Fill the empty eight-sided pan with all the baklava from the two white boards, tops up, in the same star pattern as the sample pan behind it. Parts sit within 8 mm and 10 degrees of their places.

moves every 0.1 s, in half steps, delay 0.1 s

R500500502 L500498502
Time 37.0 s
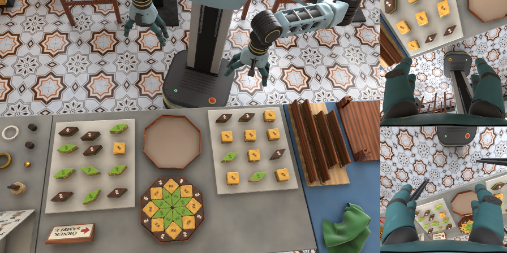C565 R473689421500600500596500473112t519434631i519566631m481566631r481434631e427635483 L560698390500600500404500527112t519566631i519434631m481434631r481566631e627655426

R500494502 L500494502
R500482502e500484498 L500482502e498482498
R500464502e500464498 L500464502e498464498
R500446504e500448498 L500444504e498448498
R500432504e502440500 L500432504e498440498
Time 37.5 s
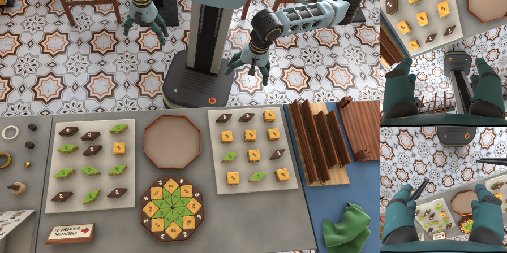C565 R473686421500600500596500473112t519434631i519566631m481566631r481434631e427633483 L560696390500600500404500527112t519566631i519434631m481434631r481566631e626652426

R500430504e502440500 L500430504e496438498
R500436502e502442498 L500436502e496440498
R500440502e502444498 L500440502e498442498
R500446502e502446498 L500446502e498446498
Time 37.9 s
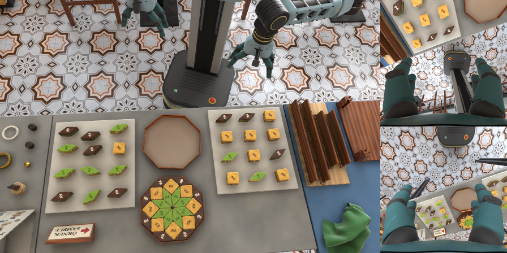C565 R473676421500600500596500473112t519434631i519566631m481566631r481434631e427623483 L560685391500600500404500527112t519566631i519434631m481434631r481566631e626643426

R500456502e500450496 L500456502e500450498
Re500464496 Le500466498
hold
R500496502
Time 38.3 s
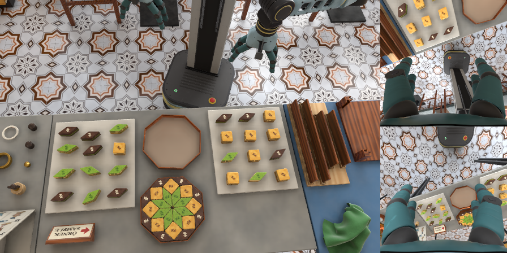C565 R473668421500600500596500473112t519434631i519566631m481566631r481434631e427615483 L560678390500600500404500527112t519566631i519434631m481434631r481566631e626634426

hold
hold
hold
hold
B505497504
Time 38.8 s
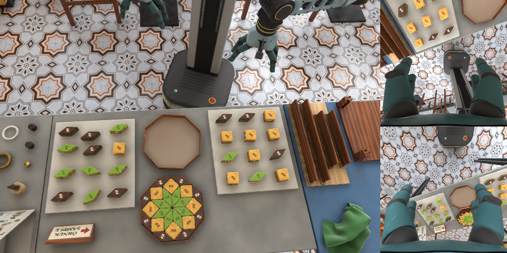C565 R473668421500600500596500473112t519434631i519566631m481566631r481434631e427614483 L560678390500600500404500527112t519566631i519434631m481434631r481566631e627634426

B513491511
B523485519
B533479525
B541474531
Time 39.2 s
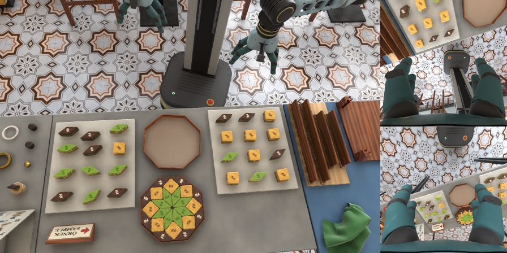C565 R471668414499600500597501477112t519434631i519566631m481566631r481434631e424614475 L559677387500600500403500523112t519566631i519434631m481434631r481566631e624634425

B547471537
B551468541
B554467543
B555466543
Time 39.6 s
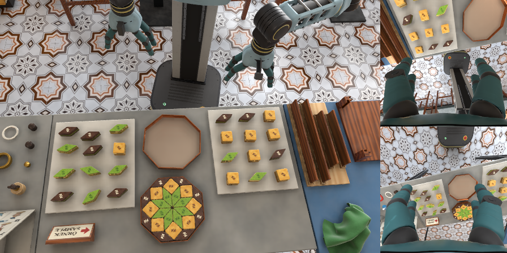C565 R464668390500600500599500488112t519434631i519566631m481566631r481434631e412614448 L555678372500600500401500512112t519566631i519434631m481434631r481566631e616634419

B554467542
L500498502 B551468540
B546471537
B539475532
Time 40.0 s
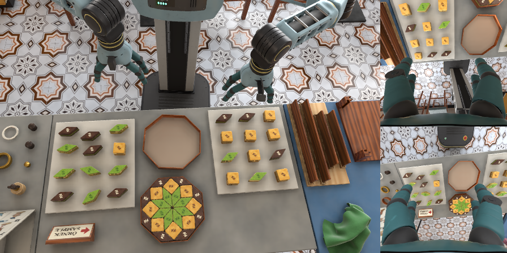C565 R461668363500600500600500500112t519434631i519566631m481566631r481434631e401614414 L553678357500600500400500500112t519566631i519434631m481434631r481566631e608634411

B532480525
B523485518
B513491511
hold
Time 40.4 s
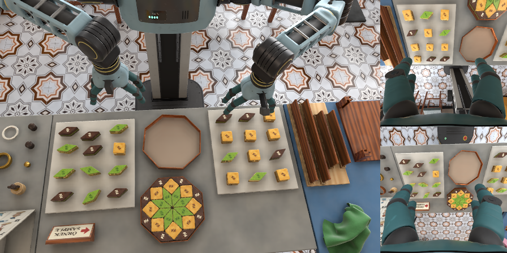C565 R460668348500600500600500507112t519434631i519566631m481566631r481434631e397614393 L552678348500600500400500493112t519566631i519434631m481434631r481566631e604634406

hold
hold
hold
hold
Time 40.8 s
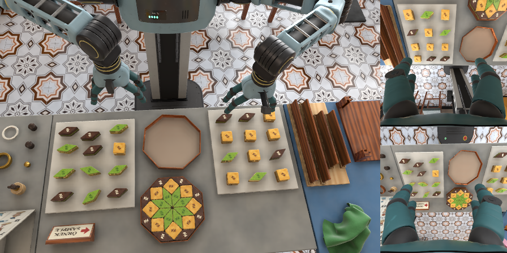C565 R461668349500600500600500508112t519434631i519566631m481566631r481434631e397614391 L553677350500600500400500493112t519566631i519434631m481434631r481566631e604634405

hold
hold
hold
R498500504500492500500t500503500i500497500m500497500r500503500 L500500504t500497500i500504500m500504500r500496500
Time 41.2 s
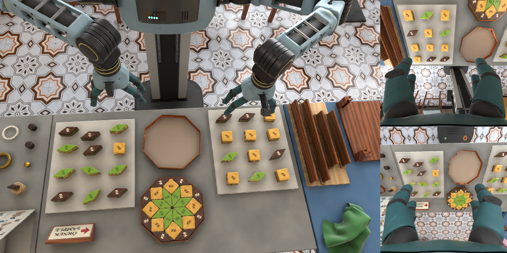C565 R461668348500600500600500508112t519434631i519566631m481566631r481434631e397614391 L553678349500600500400500493112t519566631i519434631m481434631r481566631e603634405

R494506500502484500500t500512500i500488500m500488500r500512500 L498504502498500500500t500488500i500512500m500512500r500488500
R490510498504470500500 L498510502496500500500t500488500i500512500m500512500r500488500
R486514499506460500500t500511500i500489500m500489500r500511500 L498512504494500500500t500489500i500511500m500511500r500489500
R484516499506454502500t500511499i500490499m500490499r500510499 L498514504494500500500t500489500i500511500m500511500r500489500
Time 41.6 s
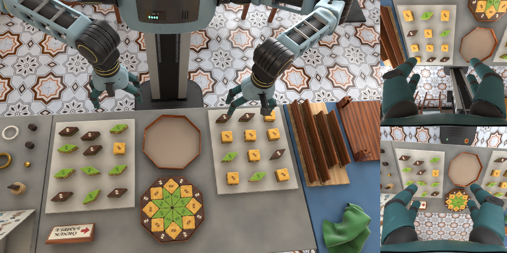C565 R460669348500600502598500518094t519445631i519556632m481556632r481444632e396615390 L553679349500600499400500493094t519555631i519444631m481444631r481556631e604634405

R484520499506452502500t500511500i500489500m500489500r500511500 L498516506494500498500t500489500i500511500m500511500r500489500
R484522499504450502500t500511500i500489500m500489500r500511500 L498518504494500498500t500489500i500511500m500511500r500489500
R484522497504450504500t500512500i500488500m500488500r500512500 L498518504492500500500t500489500i500511500m500511500r500489500
R486522497504450504500t500510500i500489500m500489500r500511500 L498520504492500500500t500490500i500511500m500511500r500489500
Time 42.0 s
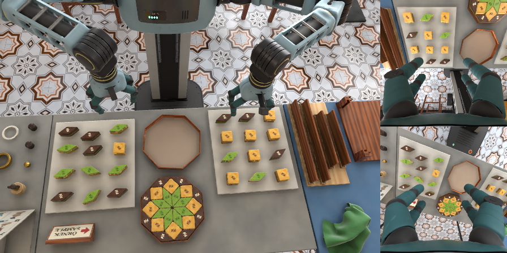C565 R457672347498600505590500544070t519458631i519544631m481544631r481456631e395618388 L553681349500600496400500493070t519542631i519456631m481456631r481544631e605635406

R486524497504450504500t500505500i500496500m500496500r500504500 L498520506494500500500t500498500i500503500m500503500r500497500
R488526496504450504500t500503500i500495500m500495500r500505500 L498522504494500500500t500494499i500509499m500509499r500491499
R486526497504450506500t500502500 L498522504494500500500t500499500i500501500m500501500r500499500
R488528494504450506500t500506499i500491499m500491499r500509499 L498524504494500498500t500495499i500507499m500507499r500493499
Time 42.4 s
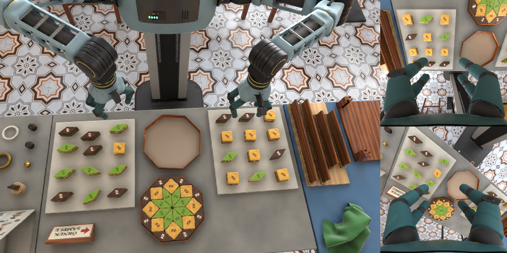C565 R455676346494600506574500567055t519465631i519536631m481536631r481464631e395621387 L552685349500600492400500493054t519535631i519465631m481465631r481536631e606637408

R488528494504450506500t500502500i500497500m500497500r500503500 L498524504492500498500t500499500i500501500m500501500r500499500
R488530494504450506500t500499500i500499500m500499500r500501500e506508490 L496526506
R488530494502450506500i500502500m500502500r500498500 L498526504492500500500
R490532494502450506500 L498528504t500501500
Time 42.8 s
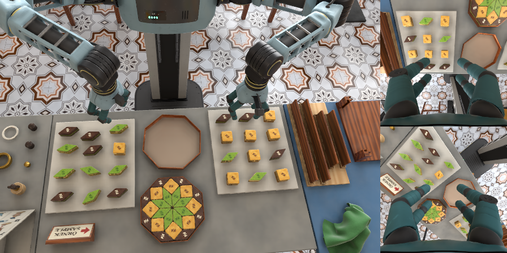C565 R453681345489599507552500585049t519467631i519532631m481532631r481468631e395623385 L552689350501599488400500493050t519533631i519467631m481467631r481533631e607638409

R490534494502450506500 L498528504492500500500
R490534494502450506500 L496530504
R490536494500450506500 L498530506492500500500
R492536494500450506500 L498532504
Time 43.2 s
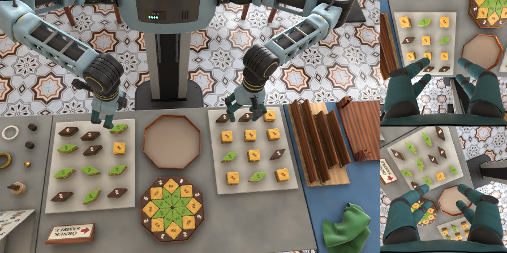C565 R451687343484599505526500596051t519466631i519533631m481533631r481467631e396625383 L552694350501599485400500493051t519534631i519467631m481467631r481533631e608640409

R492538494500450506500 L498532506492500500500
R494540496500450506500 L498534504492500498500
R492540494498452506500 L498536504
R492542494498452506500 L498536504494500498500
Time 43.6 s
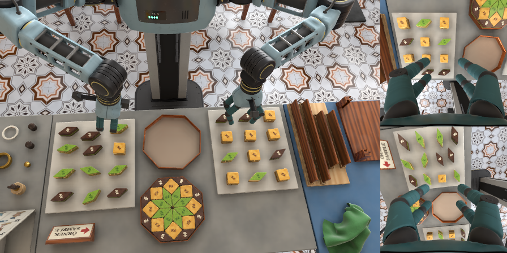C565 R450693342480598500498500600051t519466631i519534631m481534631r481466631e396627382 L552699350501598481400500493051t519534631i519467631m481467631r481533631e609642410

R494542494498450506500 L498538504494500500500
R494544496498450506500e504510494 L498538504492500500500
R496546496498450506500 L498538504492500500500
R496546496496450506500 L498540506492500500500e502510502
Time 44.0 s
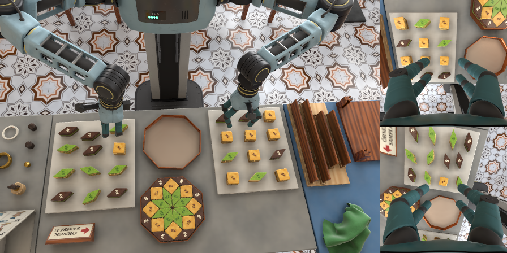C565 R449700341478597493471500596051t519466631i519534631m481534631r481466631e396630381 L551706350502597477400500493051t519534631i519467631m481467631r481533631e610644411

R496546496496450506500 L498540506e498506498
R494548496496450504500 L496542504494500500500
R494550496496450504500 L496542504494500500500
R496552496494450504500 L496544504492500498500
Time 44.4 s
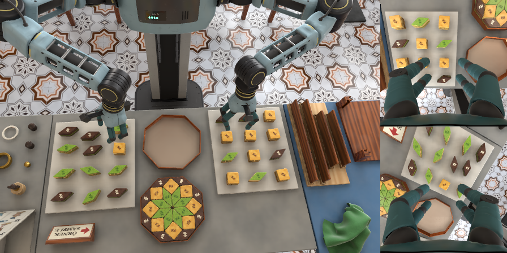C565 R448708339477596486445500584051t519466631i519534631m481534631r481466631e395632380 L551713350502596474400500492051t519534631i519467631m481467631r481533631e610646411

R496552498494450504500 L498546504492500498500
R498554500494450504500 L498546504492500498500
R498554498494450504500e492516498 L498548504492500500500
R498556500494450504500 L498548506494500500500
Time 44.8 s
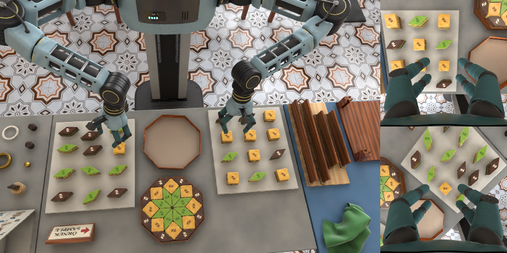C565 R448717338480595477424500565051t519466631i519534631m481534631r481466631e394636380 L551720351503595470400500492051t519534631i519467631m481467631r481533631e610648411

R498556500494450502500e486530501 L498550506494500500500
R496558500494450502500e482542503 L498550506494500500500
R496560500494450502500e474554507 L498552504492500500500
R496562500494450502500e474556509 L498552504492500500500
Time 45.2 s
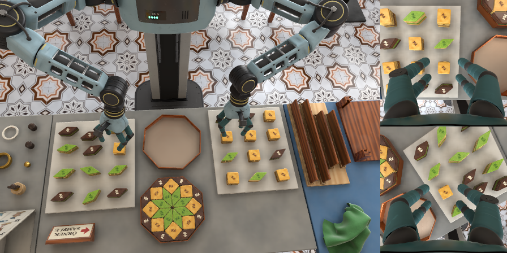C565 R448726338486594470409500542051t519466631i519534631m481534631r481466631e392640380 L551728351503594467400500492051t519534631i519467631m481467631r481533631e610651410

R496562500492450500500e476548511 L498554506492500500500
R496562502492450500500e478548513 L498554504492500500500
R498558502492452500500e477546515 L498552504
R498548502494462500500e482540513 L498544504494500500500
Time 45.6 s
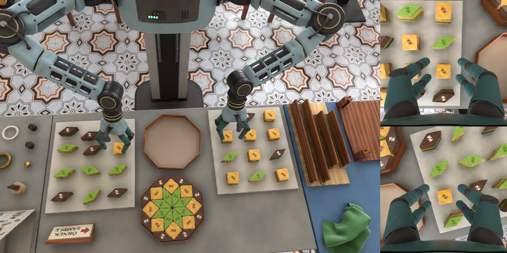C565 R448737337494593463401500515051t519466631i519534631m481534631r481466631e388648381 L550737351503593463400500492051t519534631i519467631m481467631r481533631e609655408

R498536502496472500500 L498530504
R498520502 L500518504
L500508502
L500502502
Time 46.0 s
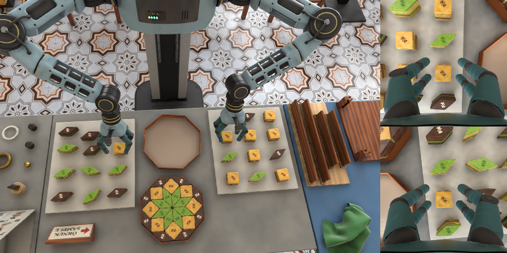C565 R448742337500592461400499499051t519466631i519534631m481534631r481466631e386653383 L550742352503592461400499492051t519534631i519467631m481467631r481533631e608657407

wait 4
L500498504
hold
hold
L500498502
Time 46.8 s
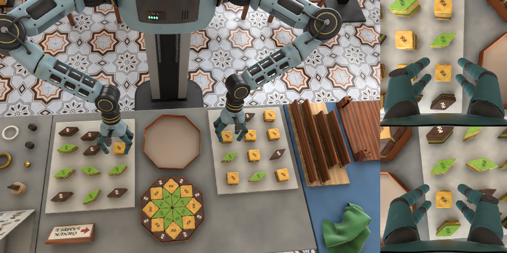C565 R447743337500592461400500499051t519466631i519534631m481534631r481466631e386653383 L550743352503592461400499492051t519534631i519467631m481467631r481533631e608658407

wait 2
R498506500
R498514498
R498524498
R500528498
